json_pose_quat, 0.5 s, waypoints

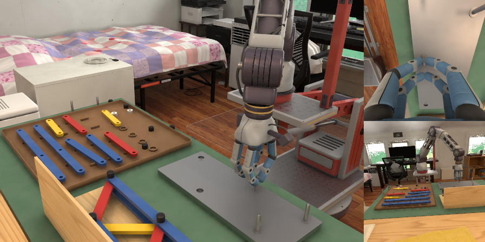R 816 353 52, 0 0 -100, 100 -1 0, 3, tips 18 -9 146, 18 9 147, -18 6 145, -18 -6 145. Base. Camera 1381 802 508, -57 -71 -42, -78 62 1
{"arm": {"position": [0.816, 0.353, 0.052], "rotation": [0.001, -0.710, -0.704, -0.001], "gripper": 0.003, "thumb": [0.018, -0.009, 0.146], "index": [0.018, 0.009, 0.147], "middle": [-0.018, 0.006, 0.145], "ring": [-0.018, -0.006, 0.145]}, "base": [0.000, 0.000, 0.000]}

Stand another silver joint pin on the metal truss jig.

{"arm": {"gripper": 0.006, "thumb": [0.018, -0.010, 0.146], "index": [0.018, 0.012, 0.147], "middle": [-0.018, 0.008, 0.146], "ring": [-0.018, -0.008, 0.146]}}
